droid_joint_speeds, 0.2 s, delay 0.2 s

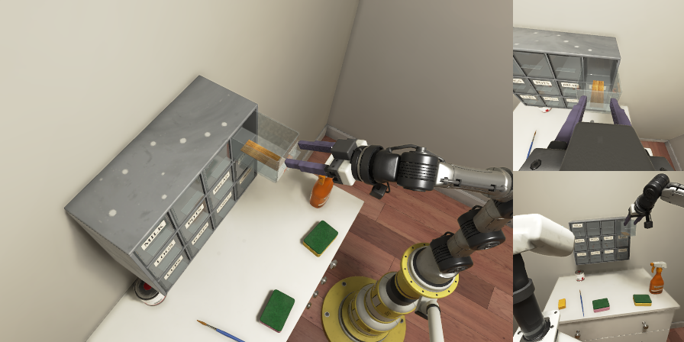R joints -37 4 -3 66 -38 67 41, 443 166 460, 86 -6 -51, -6 -100 0, 43. Camera 310 578 1090, 25 -45 -85, -87 -50 1

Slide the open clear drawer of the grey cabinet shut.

[0.24, 0.41, -0.06, -0.47, 0.22, -0.02, -0.28, 0.47]
